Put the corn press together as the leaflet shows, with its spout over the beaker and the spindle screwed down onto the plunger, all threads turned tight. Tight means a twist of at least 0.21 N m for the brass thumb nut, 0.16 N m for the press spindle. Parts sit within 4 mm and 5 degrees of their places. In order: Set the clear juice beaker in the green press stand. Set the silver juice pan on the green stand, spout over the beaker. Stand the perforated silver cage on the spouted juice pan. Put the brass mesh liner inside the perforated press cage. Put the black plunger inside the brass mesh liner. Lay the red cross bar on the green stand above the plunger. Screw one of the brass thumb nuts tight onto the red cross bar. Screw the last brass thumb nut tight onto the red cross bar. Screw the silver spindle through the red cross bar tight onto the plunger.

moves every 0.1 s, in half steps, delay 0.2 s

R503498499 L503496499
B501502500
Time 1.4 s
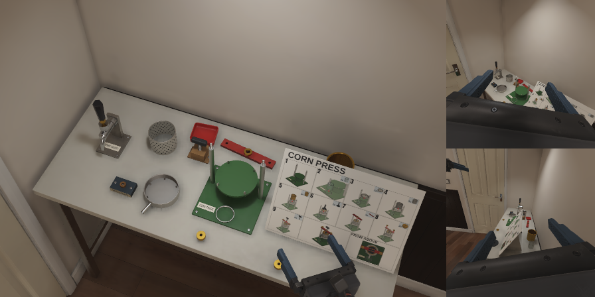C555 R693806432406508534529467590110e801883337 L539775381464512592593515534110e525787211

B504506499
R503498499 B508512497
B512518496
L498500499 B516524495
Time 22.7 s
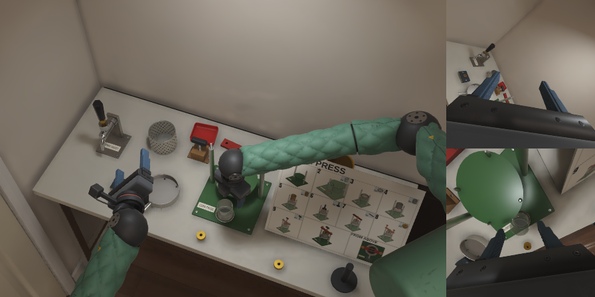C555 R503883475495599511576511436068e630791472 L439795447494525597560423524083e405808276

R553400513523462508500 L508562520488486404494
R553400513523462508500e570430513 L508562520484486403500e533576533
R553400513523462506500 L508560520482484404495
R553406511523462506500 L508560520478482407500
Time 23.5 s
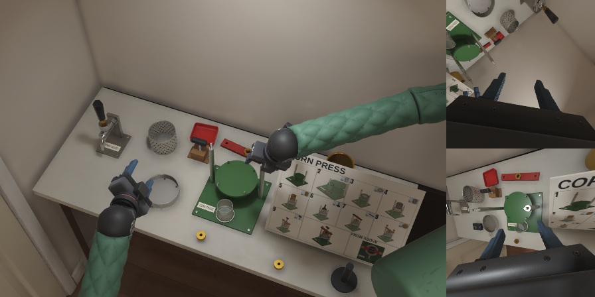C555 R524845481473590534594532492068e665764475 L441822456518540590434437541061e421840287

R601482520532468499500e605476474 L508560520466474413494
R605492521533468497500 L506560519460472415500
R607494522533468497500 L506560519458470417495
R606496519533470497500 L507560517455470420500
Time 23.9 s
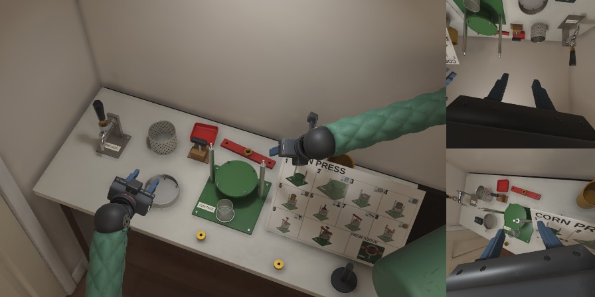C555 R543839485463581545593530521068e688758469 L442835460530545584406499534050e430852295

R606492519533470497500 L507560517455470420494
R605492521534472495500 L505558517453468423500
R605494521534474495500 L507560517450466427495
R608494520532476495500 L504560518446464427500
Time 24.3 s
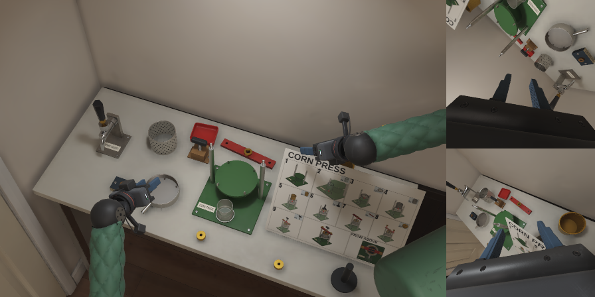C555 R565838490454570554586519548068e713758458 L443848464541550576419559505039e436859304

R604496519527480495500e591500431 L506560519442464430496
R594496517520486497500e576498436 L507558517442464432500
R582496515516492497500e565498445 L507560517439464433500
R562496510 L502558518437462434500
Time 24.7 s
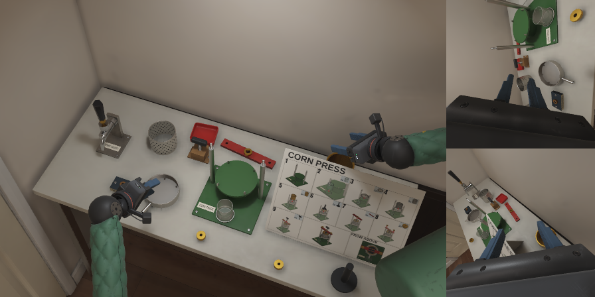C555 R586838494447560560577504563068e733758442 L444861469551555566462583460030e440864313

R538498505 L502560518435460438500
R518498502 L502560518432460441500
L503562516431460445500
L504564518435464451500
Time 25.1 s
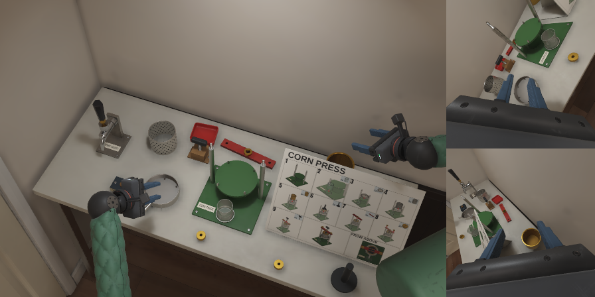C555 R598837496446557562576500565068e741758435 L445874473560557556514561422030e443866322

L504564518443468458500
L503562520457476467500
L502556518471482479500
L503544514485490488500
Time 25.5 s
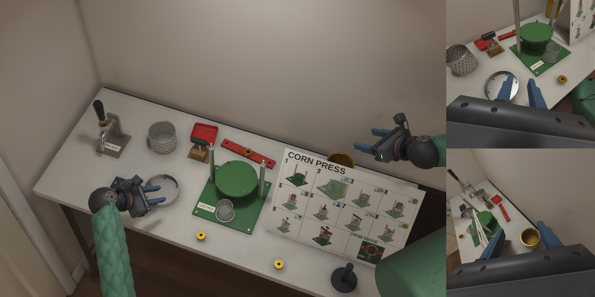C555 R598838496447557562576500565068e741758435 L446888477567558545548512413030e446867332

L501530509
L501516504
L500504500499500502500
hold
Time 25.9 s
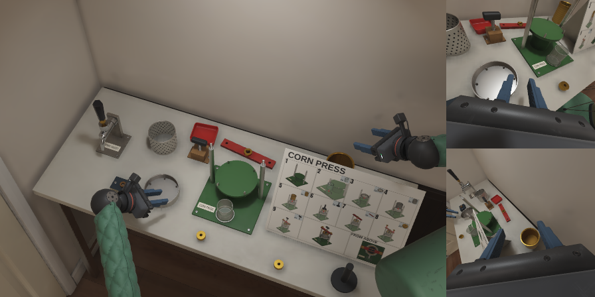C555 R598838496447557562576500565068e741758435 L446897480569557544553500415030e449868336

L499496497500500500500
hold
hold
R499498497 L501494498
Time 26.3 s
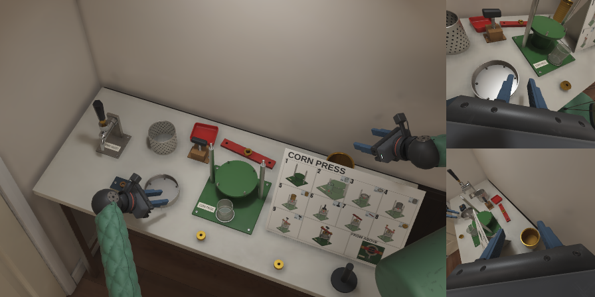C555 R598838496447557562576500565068e741758435 L446897480569558544553500415030e449867336

R497498497
hold
hold
hold
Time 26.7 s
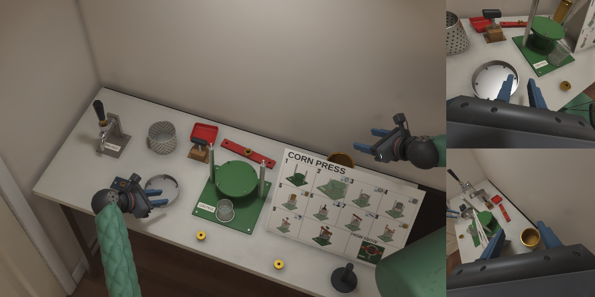C555 R598838496447557562576500565068e741758435 L446897480569558544553500415030e449867336

L503502499500500500497
L506510502
L512522507
L517532511500500500490
L519540511
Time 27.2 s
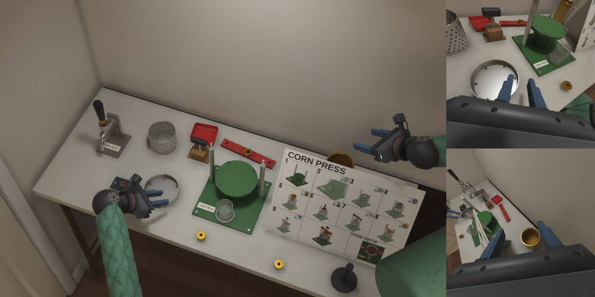C555 R598838496447557562576500565068e741758435 L447899481569558543553500415027e450868337

L519542511502500501497
L518536509
L515528505
L508516503
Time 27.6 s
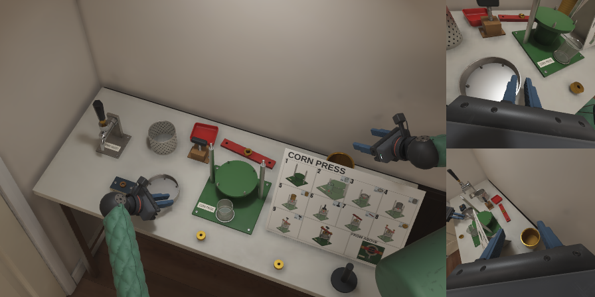C555 R598838496447557562576500565068e741758435 L452909484569557544553500415016e454870339

L504508501
L500502500
hold
hold
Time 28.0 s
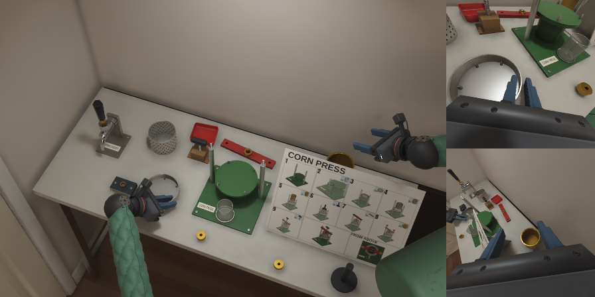C555 R598838496447557562576500565068e741758435 L453911485569557544553501415016e455870340

hold
L501496498500500500484
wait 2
L499498497
hold
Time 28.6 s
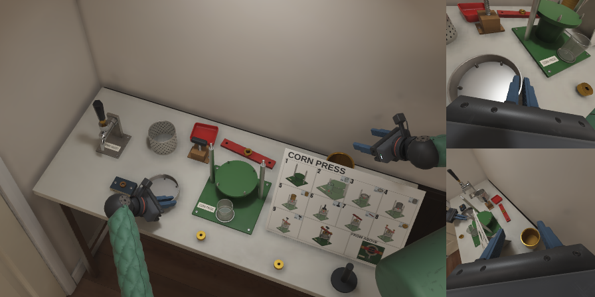C555 R598838496447557562576500565068e741758435 L453911485569557544553500415005e455870340

hold
L501490498500500500500
L502478494
L505460487
L509446476500496500500
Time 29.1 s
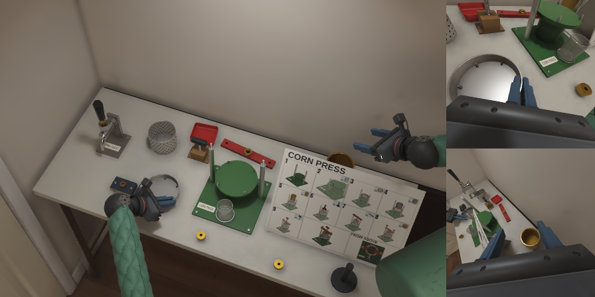C555 R598838496447557562576500565068e741758435 L453908484569558543553500415005e454870340

L517430459500494500500
L524422447502492501500
L531420439503490499500
L537422435503488499500e509510433
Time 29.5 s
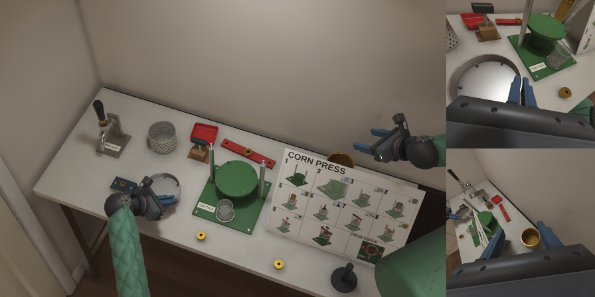C555 R598838496447557562576500565068e741758435 L456897477567558546556500417005e452871329

R501498498 L546434442501488498500
L559446455501488498500
L576464472501488498500
L590478488500490500500
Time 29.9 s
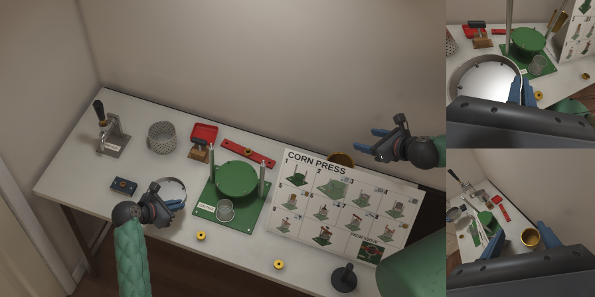C555 R598838496447557562576500565068e741758435 L466883466563558552564500423005e455873315

L599488504502490501500
L602494518502488501500
L597498531502490501500
L589496543502492501500
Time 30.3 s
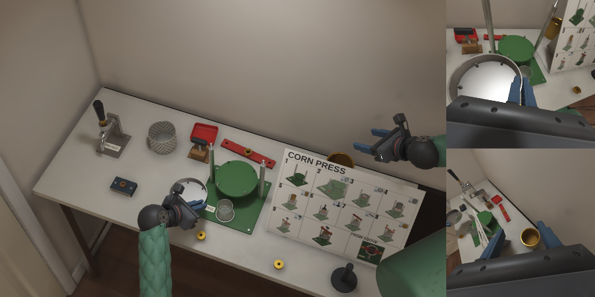C555 R598838496447557562576500565068e741758435 L485881466558558557570500429005e464878312

L576496549502494501500
L568496552
L561496550500498500500
L559496549
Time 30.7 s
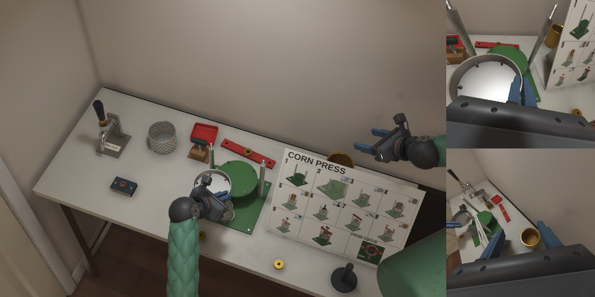C555 R598838496447557562576500565068e741758435 L502881476556558560573500432005e474883321

L554498545
L549502541
L538508531
L529510521
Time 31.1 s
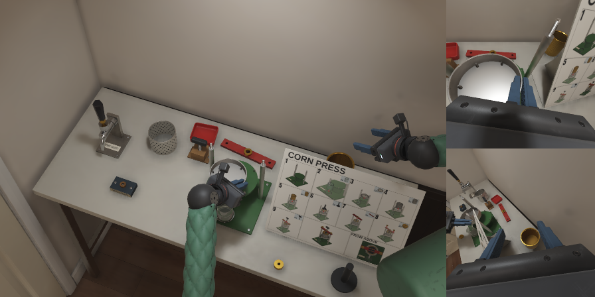C555 R598838496447557562576500565068e741758435 L513882486556558560573499432005e481884331

L516512510
L506510502
hold
hold
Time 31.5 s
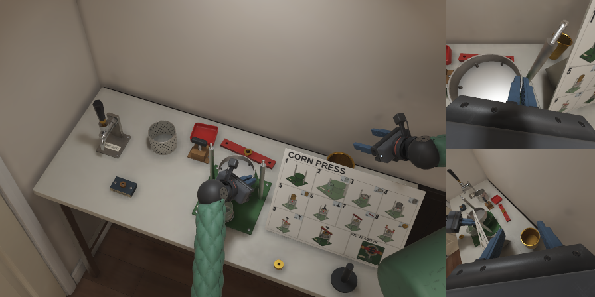C555 R598838496447557562576500565068e741758435 L518884489556558560573499432005e484885334

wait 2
L498498499502500501500
L498500499
L498502499
L496506499502498501500
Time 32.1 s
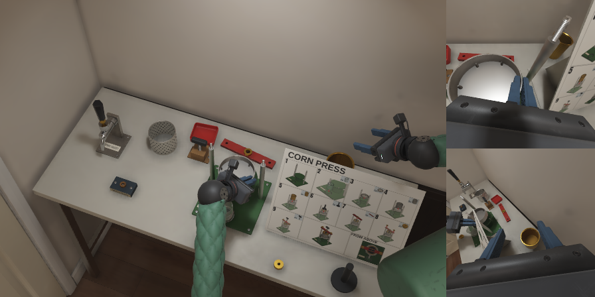C555 R598838496447557562576500565068e741758435 L518885490556558560573500432005e484885334

L496508499
L498508499503500499500
L498506499
L499508497502500501500
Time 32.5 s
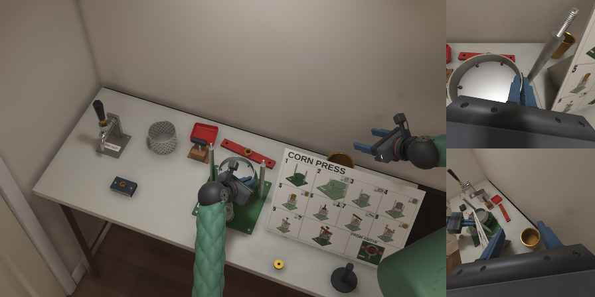C555 R598838496447557562576500565068e741758435 L517887490555557561574500433005e485885333

L499506497
L499506497
L497506497
L499506497
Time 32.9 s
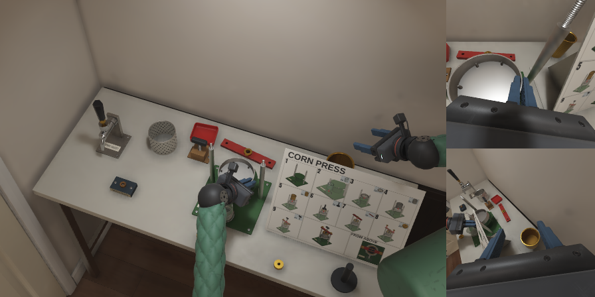C555 R598838496447557562576500565068e741758435 L517889490555557561574500433005e485886333

L499504497
hold
hold
L499496497
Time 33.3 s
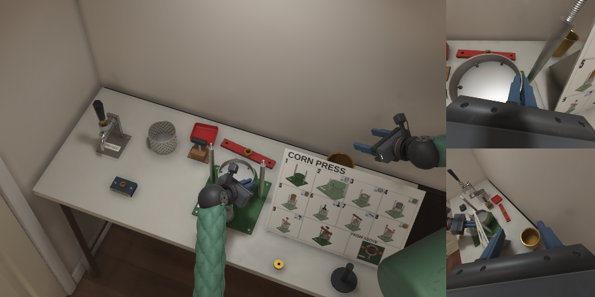C555 R598838496447557562576500565068e741758435 L517890490555557561574501433005e486886333

hold
hold
hold
L499498497502500501513
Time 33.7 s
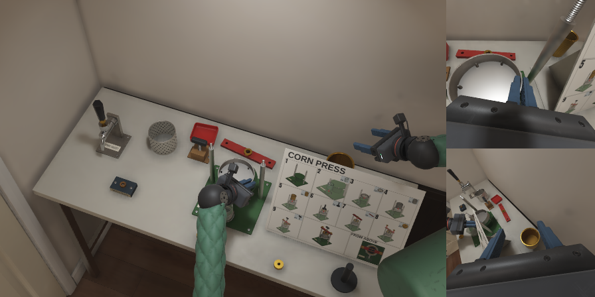C555 R598838496447557562576500565068e741758435 L517890490555557561574500433005e486886333

hold
L499498497500500500500
hold
hold
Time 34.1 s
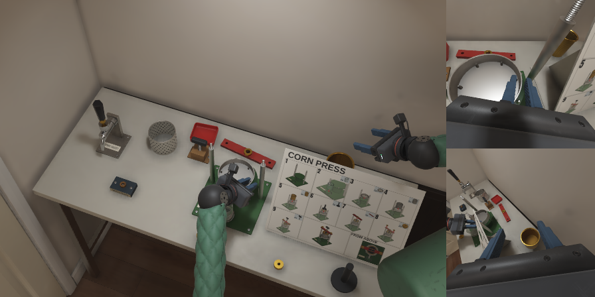C555 R598838496447557562576500565068e741758435 L517890490555557561574501433018e486886333

hold
L497492497
L496484494
L488472491
L481462489500498500517
L462458482500494500500
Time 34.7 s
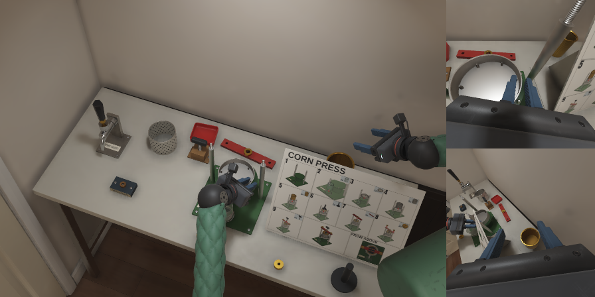C555 R598838496447557562576500565068e741758435 L517889490555557561574500433018e485885332

L444464478500492500532
L423476472501488498500
L407488470501484498516
L396494471500482500500
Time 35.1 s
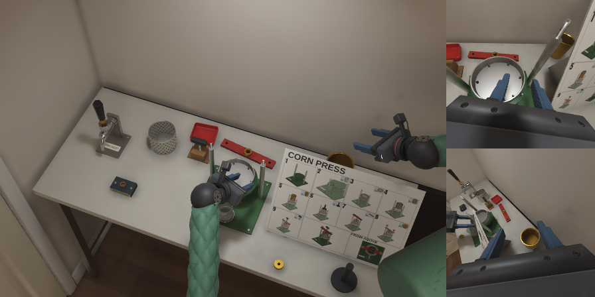C555 R598838496446557562576500565068e741758435 L508881486552557563577501436051e480884329

L395496479500482500512e470490478
L398500493500482500500
L399500510502482501513
L398498529502482501500
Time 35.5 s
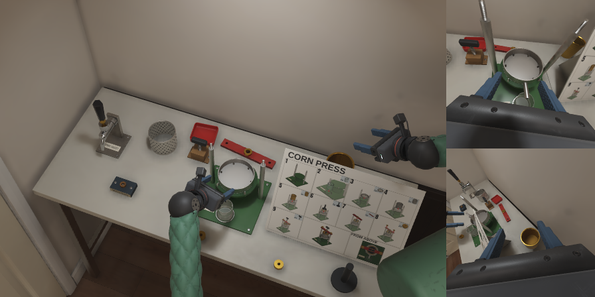C555 R598838496447557562576500565068e741758435 L487880482544557569584500446080e475883322

L399496544502482501511
L402498554503482499500
L409500558503482499500
L415504565503480499500
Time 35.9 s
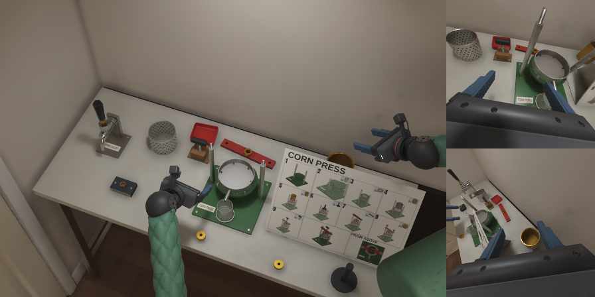C555 R598838496447557562576500565068e741758435 L467880489535556575590501457104e471881329

L427508573502480501505e495482579
L442516583502482501500
L451520593503482499500
L461524596503482499500
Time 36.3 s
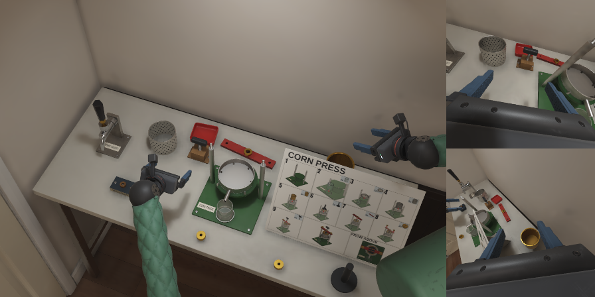C555 R598838496447557562576500565068e741758435 L450882503526555580595500469109e470878343

L461524596503484499500
L466522588502488501500e508468594
L472518573502490501500e502466582
L480512550
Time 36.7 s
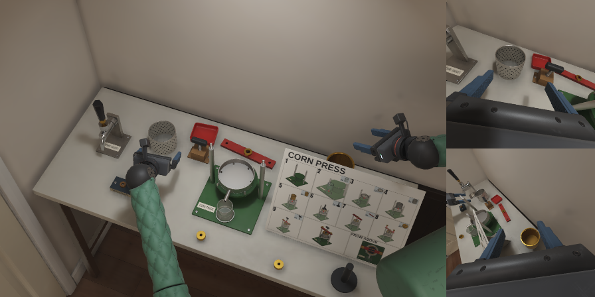C555 R598838496447557562576500565068e741758435 L441889526517553583598499480109e473873361

L488506532
L493500512
hold
hold
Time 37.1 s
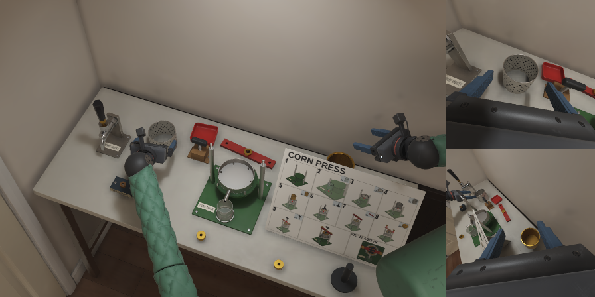C555 R598838496447557562576500565068e741758435 L438891534515553584599500483109e473870369

L499498497
hold
hold
L498498499
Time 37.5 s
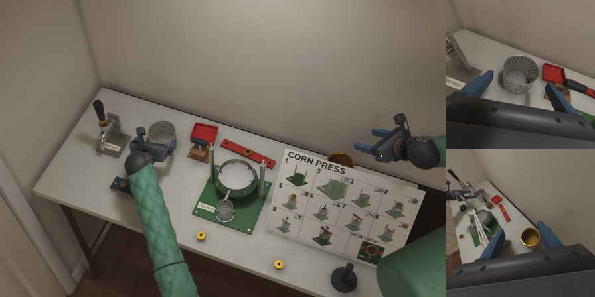C555 R598838496447557562576500565068e741758435 L438891534515553584599500483109e473870369

hold
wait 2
L499500502
L501506509
L503514520
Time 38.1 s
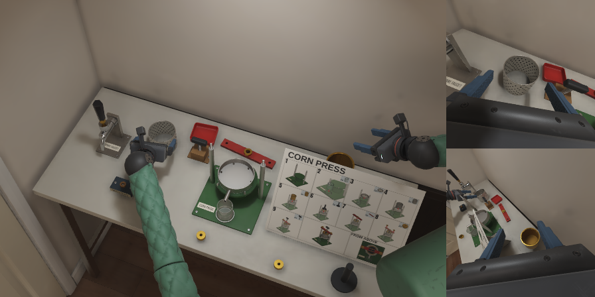C555 R598838496447557562576500565068e741758435 L438891534514553584599500483109e474869369

L505520527
L507526534
L508528537500498500500
L508526537
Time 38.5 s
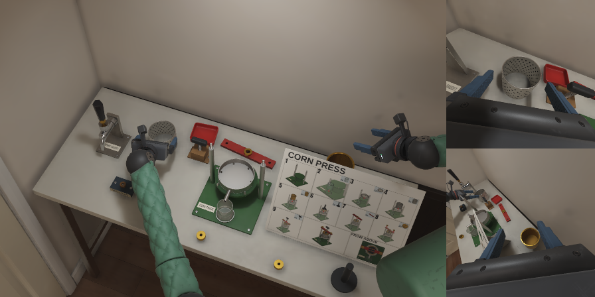C555 R598838496447557562576500565068e741758435 L439895539515553584599500483109e475867375

L506522530
L503516522
L503514516
L502508511
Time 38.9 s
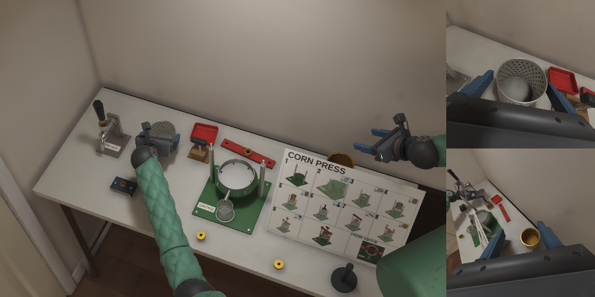C555 R598838496447557562576500565068e741757435 L440901547514553584599500484109e477864382

L502504507
L499500502
hold
hold
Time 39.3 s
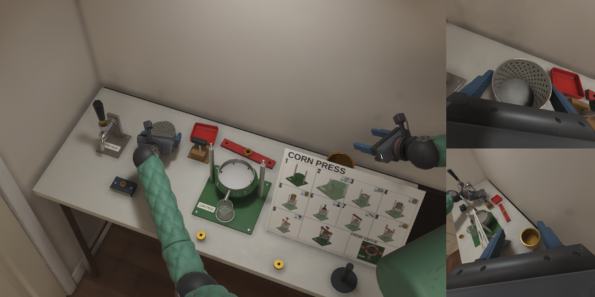C555 R598838496447557562576500565068e741757435 L441903550514553584599500484109e478862385

hold
hold
hold
L499496496
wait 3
L499496497500500500473
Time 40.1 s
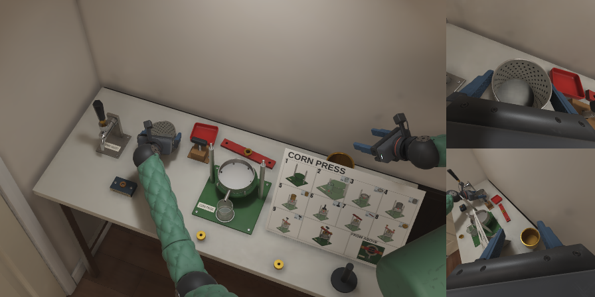C555 R598838496447557562576500565068e741757435 L441903549514553584599500484109e478862385

hold
hold
hold
hold
hold
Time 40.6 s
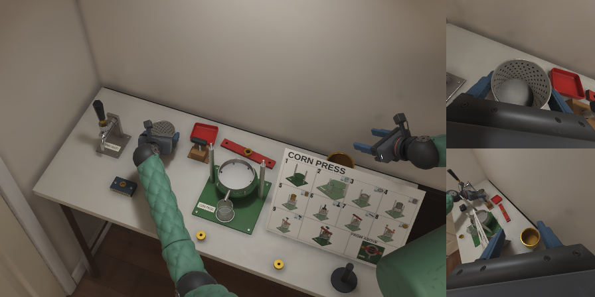C555 R598838496447557562576500565068e741757435 L441903549514553584599500484096e478862385

L499488496
L500478494
L502462484
L505450470500502500500
L508440450500504500500e485516465
L509432433e482524449
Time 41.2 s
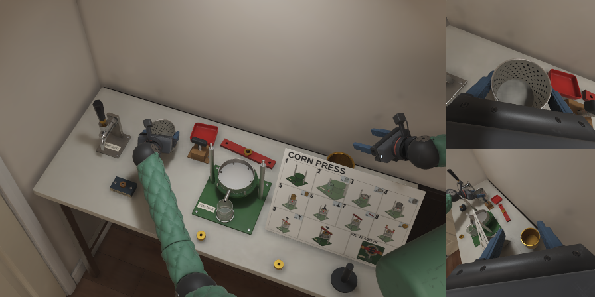C555 R598838496447557562576500565068e741757435 L441898548514553583599500484096e477864381

L510434419503504499500e484528439
L513436411503506499500
L516436408500506500500
L516436408500506500500
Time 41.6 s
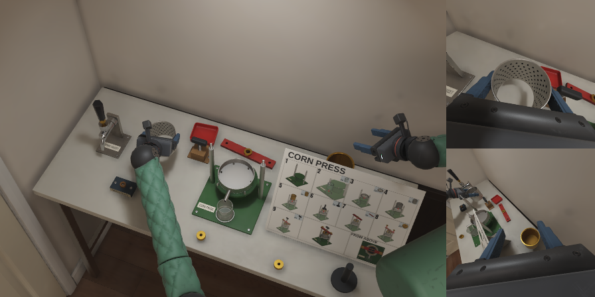C555 R598838496446557562576500565068e741758435 L443886534516553583598500481096e474871366

L516438410501506498500
L517440406501506498500e483514436
L525448407500506500500e486514433
L533458408502506501500e494516434
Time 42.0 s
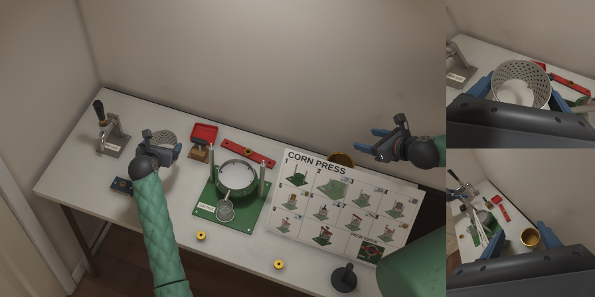C555 R598838496446557562576500565068e741758435 L447873515519553582597500478096e472876350

L545474410503506499500e507520433
L556484410501506498500e514520431
L564494412500506500500e523520432
L567496416500506500500e526518433
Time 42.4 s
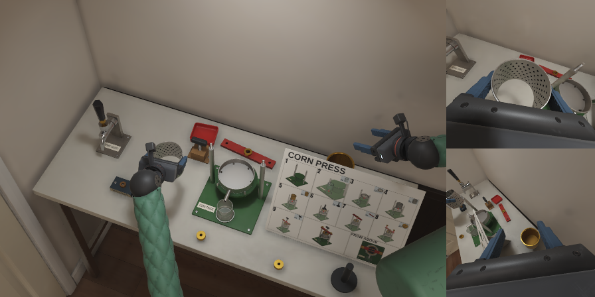C555 R598838496447557562576500565068e741758435 L455866496522553582597500474096e472881334

L574498425501506498500e530518441
L581498440501506498500e533516455
L591500461500506500500e541516475
L599498480500506500500e547516494
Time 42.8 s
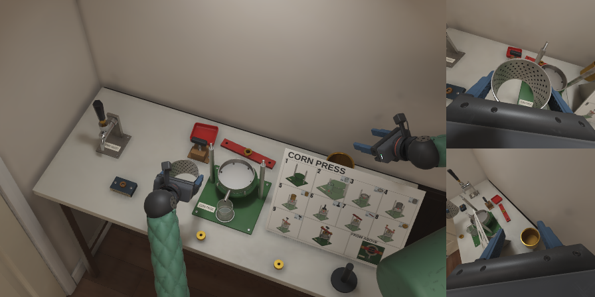C555 R598838496447557562576500565068e741758435 L469866480525553581596500470096e479885320

L594498504e547514517
L590500522500504500500e543512535
L580502544501506498500
L565504560501506498500
